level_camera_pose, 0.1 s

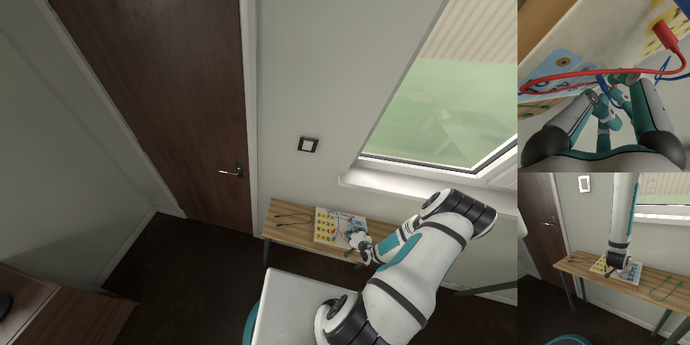R 531 944 404, 18 64 74, 14 -76 63, 23, tips 0 28 100, 23 -8 146, 10 12 145, -9 12 145, -24 -7 146. Base. Camera 1017, 0 74 67, 100 0 0
R633736351518564574514424563023t500500500i500500500m500500500r500500500l500500500 B500500500

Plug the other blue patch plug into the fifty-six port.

R633736351518564574515424563005m494492496r506492496l500500499
